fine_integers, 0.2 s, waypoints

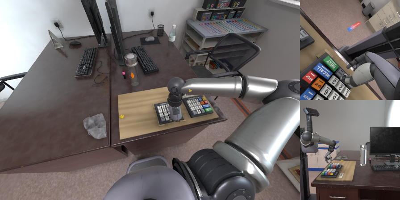R 326 -193 76, 30 -1 -95, -95 3 -30, 13, tips 13 21 105, 13 57 106, 5 37 60, -8 34 55. Base. Camera 121 -18 572, 56 -13 -82, -22 -97 0
32573,-19316,7649,-20294,20875,-3212,1301,1295,2122,10451,1302,5701,10562,513,3665,5987,-814,3361,5497,0,0,0

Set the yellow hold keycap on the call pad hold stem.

33010,-17980,7591,-19981,21294,-3153,2179,1295,1422,10451,1302,6401,10562,561,3677,6131,-813,3367,5526,1,25,0
